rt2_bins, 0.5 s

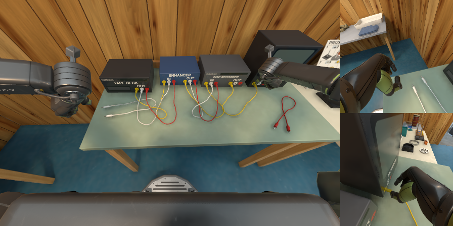R 627 -513 890, 51 -2 -86, -4 -100 0, 10, tips 15 29 124, 15 64 125, 6 44 74, -9 40 66, -21 39 59. L 385 338 979, 39 7 -92, 19 -98 0, 7, tips 17 -31 106, 18 -63 108, 6 -44 74, -10 -40 66, -22 -39 60. Base. Head 0 54. Camera 96 0 1327, 59 0 -81, 0 -100 0

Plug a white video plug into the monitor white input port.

0 128 128 128 128 128 128 155 128 109 129 127 150 129 128 128 128 128 128 128 128 128 128 128 128 128 128 128 128 237 128 128 128 128 128 128 128 128 128 128 128 128 128 128 128 128 128 128 128 128
